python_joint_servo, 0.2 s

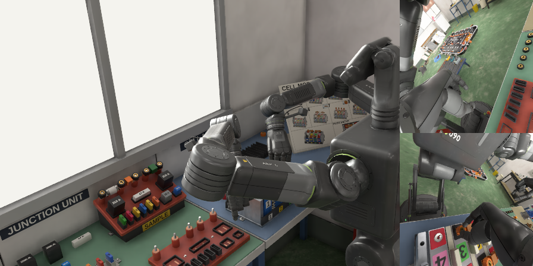R joints 101 29 -98 102 132 -72 -74, 338 -25 988, 0 -1 -100, -75 66 -1, 0, tips 15 35 125, 16 57 125, 6 44 74, -10 40 66, -21 39 59. L joints 141 61 -129 127 125 -115 -155, 247 332 1055, 0 0 -100, 83 -57 0, 20, tips 15 -22 124, 15 -71 126, 7 -43 74, -10 -40 66, -22 -39 59. Torso joints 288. Base. Camera -412 1020 1724, 68 -61 -41, -69 -72 -8
right.servo_j([1.770, 0.502, -1.716, 1.780, 2.307, -1.254, -1.291])
right.gripper.move(0.000)
right.move_thumb(0.015, 0.035, 0.125)
right.move_index(0.016, 0.057, 0.125)
right.move_middle(0.006, 0.044, 0.074)
right.move_ring(-0.010, 0.040, 0.066)
right.move_little(-0.021, 0.039, 0.059)
left.servo_j([2.466, 1.061, -2.260, 2.222, 2.188, -2.012, -2.709])
left.gripper.move(0.020)
left.move_thumb(0.015, -0.022, 0.124)
left.move_index(0.015, -0.071, 0.126)
left.move_middle(0.007, -0.043, 0.074)
left.move_ring(-0.010, -0.040, 0.066)
left.move_little(-0.022, -0.039, 0.059)
torso.move(0.288)
base.move(0.000, 0.000, 0.000)

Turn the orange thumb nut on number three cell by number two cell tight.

right.servo_j([1.845, 0.635, -1.826, 1.975, 2.151, -0.896, -0.798])
right.gripper.move(0.002)
right.move_index(0.015, 0.061, 0.126)
left.servo_j([2.457, 1.059, -2.263, 2.221, 2.180, -2.005, -2.711])
left.move_index(0.015, -0.072, 0.126)
left.move_little(-0.021, -0.039, 0.059)
torso.move(0.291)
